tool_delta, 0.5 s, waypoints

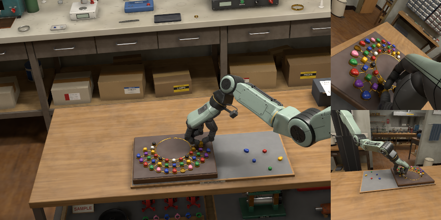R 47 1162 1500, 0 100 0, -100 0 -5, 0, tips 23 42 128, 25 69 131, 8 54 76, -13 51 68. Camera 1216, -4 56 83, 100 7 0

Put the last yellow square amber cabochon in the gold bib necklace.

R500501503500500508500t501509496i502491495m500500500r500500500
